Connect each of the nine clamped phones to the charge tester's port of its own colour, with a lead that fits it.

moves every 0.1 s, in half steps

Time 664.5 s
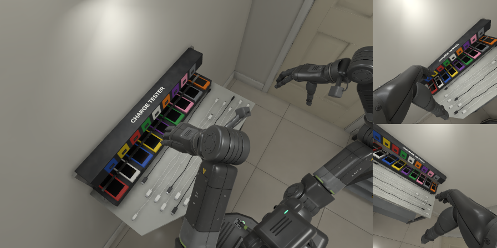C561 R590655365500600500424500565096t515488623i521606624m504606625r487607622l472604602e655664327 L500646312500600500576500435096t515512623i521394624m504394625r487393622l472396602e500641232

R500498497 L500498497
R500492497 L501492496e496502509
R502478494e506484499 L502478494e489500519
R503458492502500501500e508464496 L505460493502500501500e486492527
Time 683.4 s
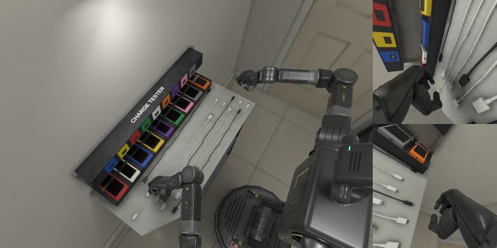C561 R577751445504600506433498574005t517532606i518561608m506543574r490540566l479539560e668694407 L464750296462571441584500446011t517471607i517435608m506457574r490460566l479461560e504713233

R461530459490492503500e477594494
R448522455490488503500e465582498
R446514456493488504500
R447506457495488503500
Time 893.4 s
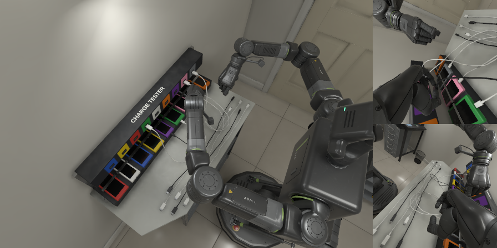C561 R549722417499600500444499417011t518528607i518565608m506543574r490540566l479540559e635689443 L501717401455583533442501419004t517467606i519440608m507455562r490457556l478459551e512670289

hold
hold
L501498497
L496498500502498504500
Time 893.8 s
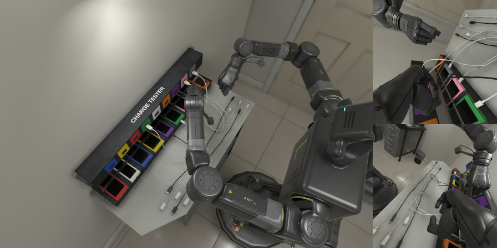C561 R549722417499600500444499417011t518528607i518565608m506543574r490540566l479540559e635689443 L501717401455583533442501419004t517466607i518440608m507455562r490457556l478459551e512670289

L488498506505498509500
L478496514506498512500
L472496516510498515500
L469496518511498517500
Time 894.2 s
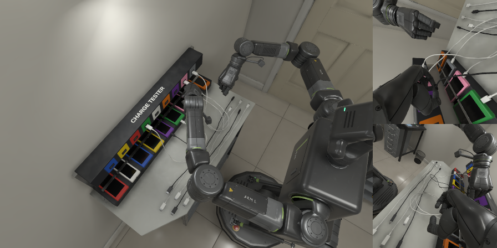C561 R549722417499600500444499417011t518528607i518565608m506543574r490540566l479540559e635689443 L497716403449579535443500418004t517466607i518440608m507455562r490457556l478459551e512670291

L471496517511498517500
L472494516509498513500e506498517
L478496514505498509500e506502517
L480496510503498505500e505508513
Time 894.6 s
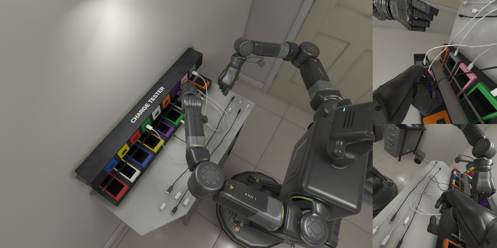C561 R549722417499600500444499417011t518528607i518565608m506543574r490540566l479540559e635689443 L491716407442572539444499417004t517466607i518440608m507455562r490457556l478459551e513670293

L488498506e503512510
L488494504e503508510
L492496502
hold
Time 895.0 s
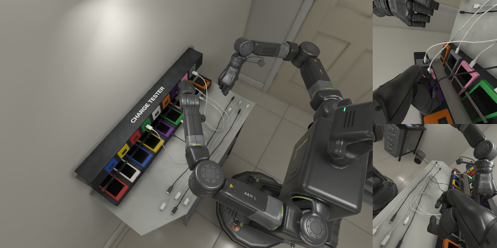C561 R549722417499600500444499417011t518528607i518565608m506543574r490540566l479540559e635689443 L489716409441571539444500417004t517466607i518440608m507455562r490457556l478459551e513672294

L497500499
Lt501493497i501507497
Lt501494497i501506498
Lt500493496i501507497
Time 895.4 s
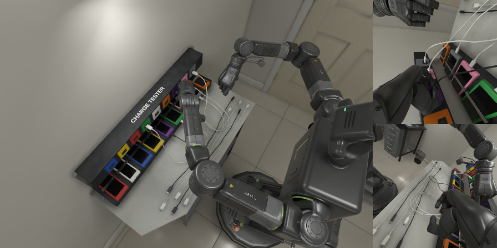C561 R549722417499600500444499417011t518528607i518565608m506543574r490540566l479540559e635689443 L489716409441571539444500417004t518467607i518440608m507455562r490457556l478459551e513672295

L499498498t500491496i501508497
Li502509496
Lt500490495
Lt500489494i502511494
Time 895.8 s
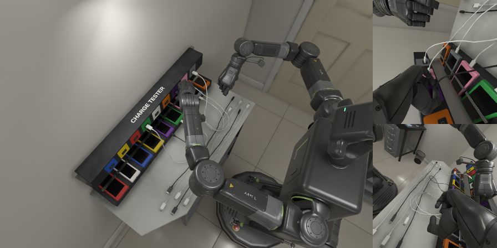C561 R549722417499600500444499417011t518528607i518565608m506543574r490540566l479540559e635689443 L489716409441571539444500417004t518466606i519440608m507455562r490457556l478459551e513672295

Lt501488494
Lt502482490i503517490m500500501r500500501
L497498499t502479487i504520487
L496498500500502500500t502478487
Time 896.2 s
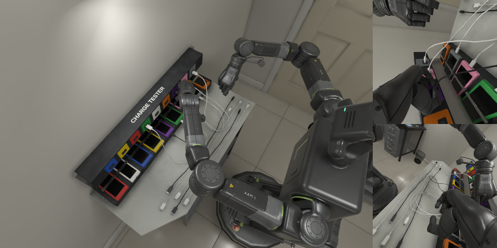C561 R549722417499600500444499417011t518528607i518565608m506543574r490540566l479540559e635689443 L489716409441571539444500417004t518466607i519440608m507455563r490457556l478459551e513672295

L496498500t502478486i504520487
L495498503m500500499r500500499
hold
L494498501
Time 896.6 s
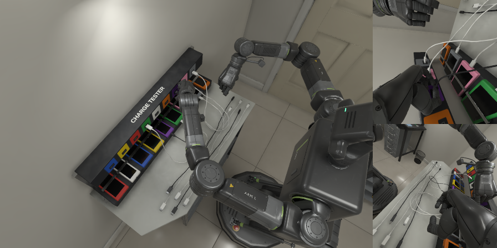C561 R549722417499600500444499417011t518528607i518565608m506543574r490540566l479540559e635689443 L489716409442571539444499417004t519466606i518440608m507455563r490457556l478459551e514673295

hold
hold
L492498502500502500500
L489500501
hold
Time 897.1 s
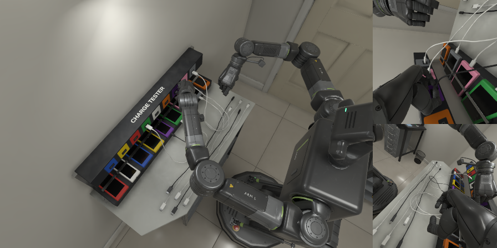C561 R549722417499600500444499417011t518528607i518565608m506543574r490540566l479540559e635689443 L489716409442571540443499418004t519466606i518440608m507455562r490457556l478459551e514674296

L487500502
L486500503
L487500502500502500500
hold
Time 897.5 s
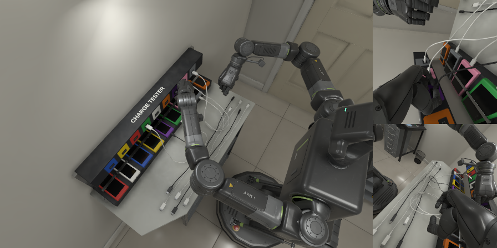C561 R549722417499600500444499417011t518528607i518565608m506543574r490540566l479540559e635689443 L487716410442571540442499418004t520466606i518440608m507455562r490457556l478459551e514675296

L493498499
hold
L495496498
hold
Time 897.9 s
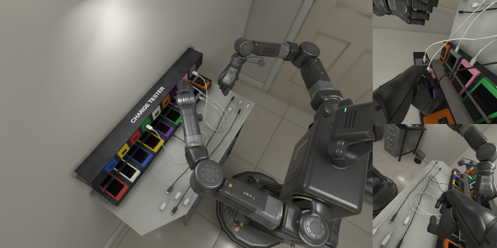C561 R549722417499600500444499417011t518528607i518565608m506543574r490540566l479540559e635689443 L487716410443571540442499419004t520466606i518440608m507455562r490457556l478459551e514676296

hold
hold
hold
Lt499478486
